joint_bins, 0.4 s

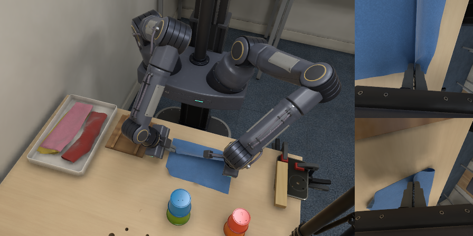R joints -42 73 -47 89 62 75 68, 411 24 28, -41 44 -80, -90 -6 43, 2. L joints 34 56 38 95 -50 77 -54, 397 243 25, -45 -3 -89, -89 -6 45, 2. Torso joints 445. Base. Camera 1049 193 988, -63 -16 -76, -31 95 6

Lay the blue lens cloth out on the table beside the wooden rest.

130 130 129 125 127 130 130 7 126 132 127 118 130 133 123 5 128 128 128 128
